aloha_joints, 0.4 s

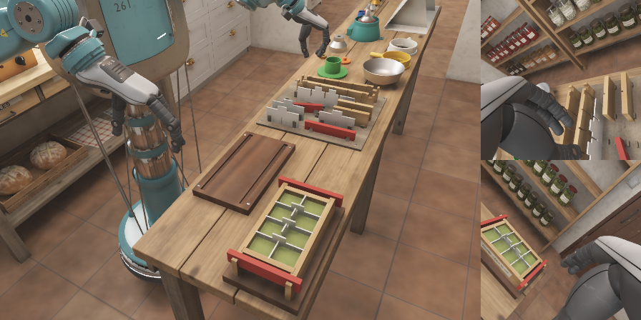R joints 54 58 -36 102 64 -76 14, 522 -327 1133, 0 0 -100, 95 30 0, 96, tips 15 -12 123, 21 106 124, 4 106 125. L joints 28 42 -28 115 13 -106 76, 457 345 1010, 0 0 -100, -66 -75 1, 22, tips 15 -27 125, 24 -64 126, 6 -65 125. Torso joints 424. Base. Camera 968 -609 1479, -51 58 -63, 78 62 -6
[0.484, 0.728, -0.493, 2.004, 0.227, -1.854, 1.330, 0.23, 0.015, -0.027, 0.125, 0.024, -0.064, 0.126, 0.006, -0.065, 0.125, 0.944, 1.004, -0.635, 1.781, 1.124, -1.330, 0.240, 1.00, 0.015, -0.012, 0.123, 0.021, 0.106, 0.124, 0.004, 0.106, 0.125, 0.424, 0.000, 0.000, 0.000]

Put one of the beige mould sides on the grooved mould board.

[0.527, 0.660, -0.488, 1.707, 0.131, -1.806, 1.482, 0.20, 0.015, -0.029, 0.124, 0.024, -0.064, 0.126, 0.006, -0.063, 0.125, 0.943, 1.002, -0.636, 1.779, 1.121, -1.330, 0.241, 1.00, 0.015, -0.012, 0.123, 0.021, 0.106, 0.124, 0.004, 0.106, 0.125, 0.425, 0.000, 0.000, 0.000]
